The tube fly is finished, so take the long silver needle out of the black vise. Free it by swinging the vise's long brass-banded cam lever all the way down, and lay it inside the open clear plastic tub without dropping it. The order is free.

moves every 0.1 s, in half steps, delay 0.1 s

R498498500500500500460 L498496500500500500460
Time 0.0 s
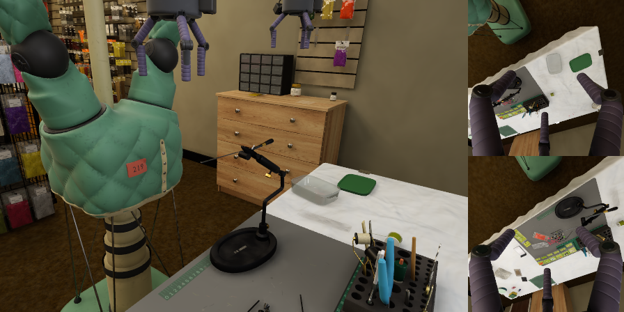C519 R474512374500600500560500580102e394424398 L540499470500600500560500580102e470421522

R502500498500498498460 L493502483498498502460
R509506495503494496460 L483510455492494501460
R517512493503490494500 L474520423486488502500
R524518488505488493460 L466528397481484503460
R529520486506486491460 L462534384479484507460
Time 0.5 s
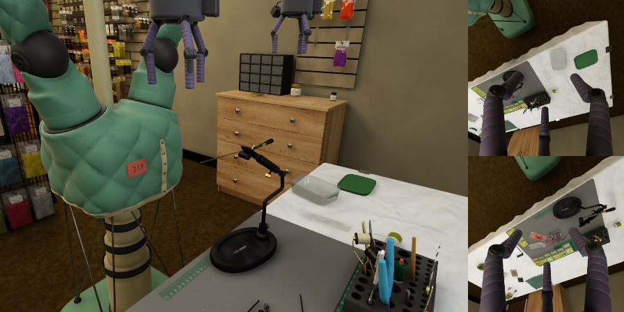C519 R476514373502600501557498582074e395425397 L537501461499600495556505583076e471421520

R531522487506484491475 L459538378477484506460
R530522489506484491500 L459538378477482506460
R528524490506484491500 L457542379477482506467
R526524492506486489500 L459544382477482504500
R526526492506486489500 L458548384477482504500
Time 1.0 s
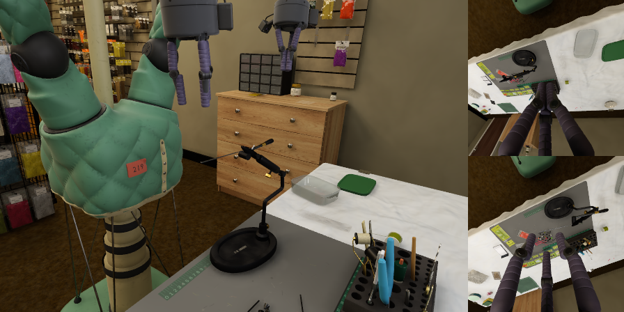C519 R482519370507600506547491588039e400428393 L530509437496598480545519587002e476423512

R523528494506484491500 L458552386475482504500
R521530495504484490500 L455558389475482506500
R519532497504486490500 L458564400477482506500
R514530500504488490500 L461568415479484505500
R510526502503490492500 L468562436481486503500
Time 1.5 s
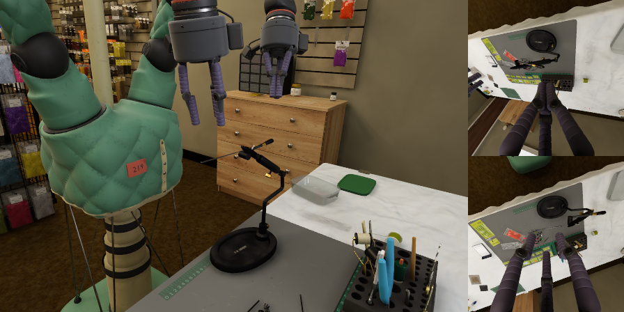C519 R488527368514598512535484592039e404431390 L520524409496592462531537588002e480427501

R506520503503492494500 L474550459486490502500
R501512504503494496500 L485532479490494500500
hold
hold
hold
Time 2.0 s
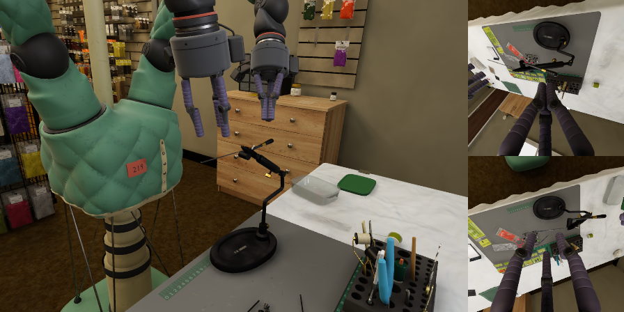C519 R490531369517597515529481594039e406433388 L516533402498589454525545586002e483430495

hold
L498498502
R498496502
R497492504 L495496503
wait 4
R503526505
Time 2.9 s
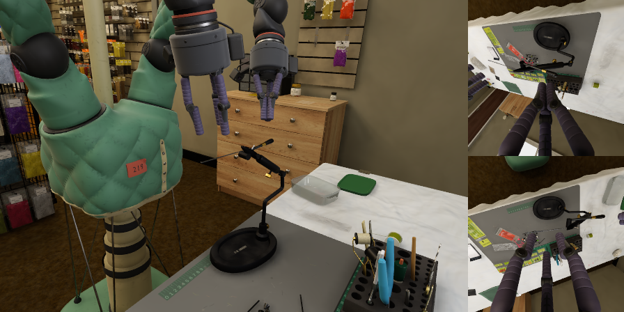C519 R489530369517597515529481594039e405432389 L515533402498589454525545586002e483430495

R507552509
R508566511
R509558510
R507544507
R503528507
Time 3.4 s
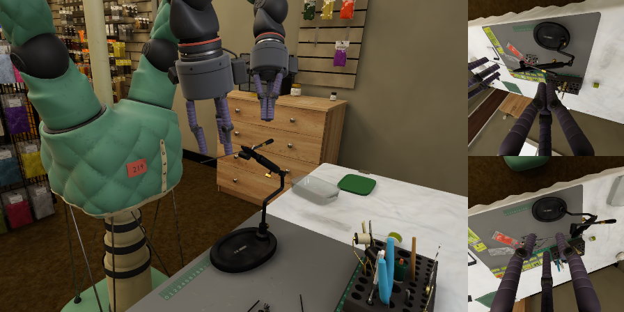C519 R491540370516597515529480594039e410436387 L516533402498589454525545586002e483430495

hold
hold
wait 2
R498498502500500500461
hold
hold
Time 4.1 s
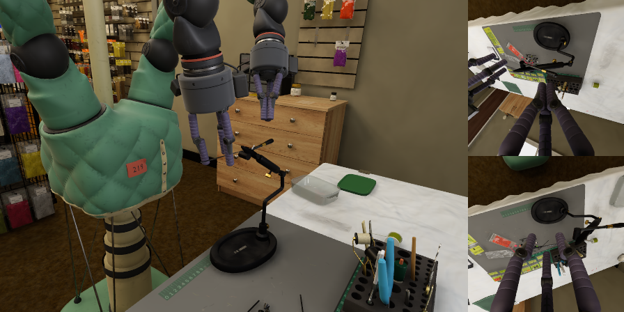C519 R492544371517597515529481594039e411437386 L516533402498589454525545586002e483430495

hold
hold
hold
R500496502
hold
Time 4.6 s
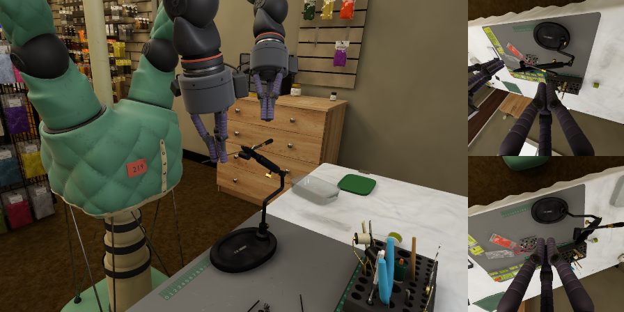C519 R492544371517597515529481594006e411437386 L516533402498589454525545586002e483430495

hold
hold
L496514499
L495530495500498502500
L493546495
L496550497
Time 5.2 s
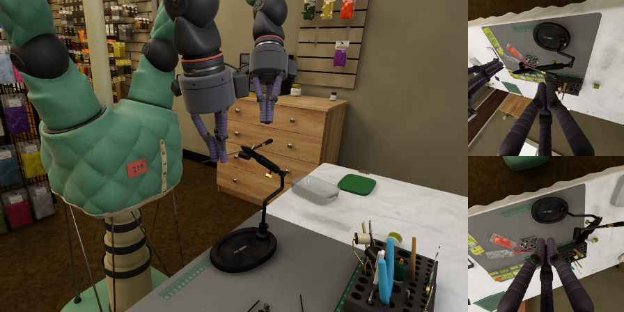C519 R492544371517598515530481594005e412437386 L515535402498589454525545586002e483431494

L498552502500500500500
L500552502
L498552502
L496550497
L491550494
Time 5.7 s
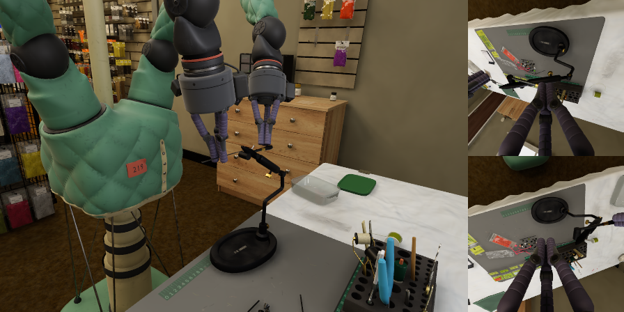C519 R492544371517597515530481594005e412437386 L515547401497589454524545586002e488436489

L487548492
L484542489
L482534489
L483524491
L487516494
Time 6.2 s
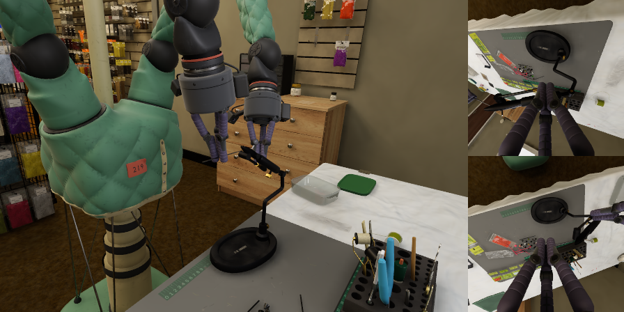C519 R492544371517597515529481594005e411437386 L513558399497589454524545586002e491441483

hold
hold
hold
R496482499 L497482530
R494466499 L498466561
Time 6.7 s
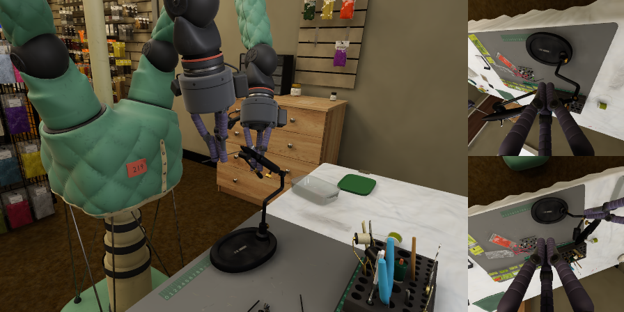C519 R492544371517597515529481594005e412437386 L511561398497589454524545586002e491442482

R504446511 L501454593
R519440532 L502456614
R545450558500506502500 L506462627
R562468581500514502500 L511468630
R572490595501524504500 L513472632
